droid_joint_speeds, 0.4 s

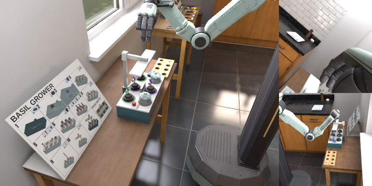R joints -7 35 103 68 -108 -48, 565 271 333, 0 42 -91, -10 90 42, 35, tips 19 29 149, 30 83 150, 8 82 150, -13 48 80. Torso joints 664. Base. Camera 281 1179 730, 27 -75 -60, -94 -33 -1

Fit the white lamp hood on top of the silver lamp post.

[0.19, -0.22, 0.32, 0.29, 0.12, -0.12, 0.70, 0.000, 0.000, 0.000, 0.000, 0.000, 0.000, 0.000, 0.000, 0.000, 0.000, 0.000, 0.000, 0.000, 0.000, 0.000, 0.000]
